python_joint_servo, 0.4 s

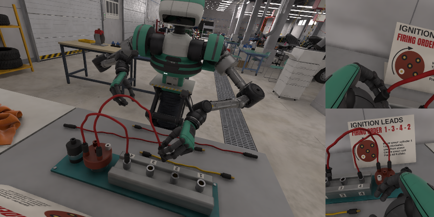R joints 20 57 -26 141 34 -66 92, 430 -105 207, 19 63 -76, 95 -31 -2, 33, tips 15 23 124, 24 70 125, 6 71 126, -10 40 66, -21 39 60. L joints 47 49 -57 105 17 -39 108, 605 108 151, 39 -67 -63, -90 -42 -11, 12, tips 15 -34 123, 24 -60 125, 6 -61 125, -10 -42 56, -22 -41 51. Torso joints 285. Base. Camera 989 176 523, -86 -19 -48, -28 95 11
right.servo_j([0.352, 0.999, -0.452, 2.467, 0.596, -1.160, 1.614])
right.gripper.move(0.033)
right.move_thumb(0.015, 0.023, 0.124)
right.move_index(0.024, 0.070, 0.125)
right.move_middle(0.006, 0.071, 0.126)
right.move_ring(-0.010, 0.040, 0.066)
right.move_little(-0.021, 0.039, 0.060)
left.servo_j([0.818, 0.851, -0.995, 1.827, 0.302, -0.677, 1.879])
left.gripper.move(0.012)
left.move_thumb(0.015, -0.034, 0.123)
left.move_index(0.024, -0.060, 0.125)
left.move_middle(0.006, -0.061, 0.125)
left.move_ring(-0.010, -0.042, 0.056)
left.move_little(-0.022, -0.041, 0.051)
torso.move(0.285)
base.move(0.000, 0.000, 0.000)

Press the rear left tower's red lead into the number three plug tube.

right.servo_j([0.206, 1.108, -0.360, 2.463, 0.600, -0.973, 1.641])
left.servo_j([0.816, 0.805, -0.974, 1.752, 0.375, -0.634, 1.914])
left.gripper.move(0.000)
left.move_thumb(0.018, -0.067, 0.108)
left.move_index(0.021, -0.043, 0.118)
left.move_middle(0.005, -0.044, 0.116)
left.move_ring(-0.011, -0.042, 0.056)
left.move_little(-0.021, -0.041, 0.051)
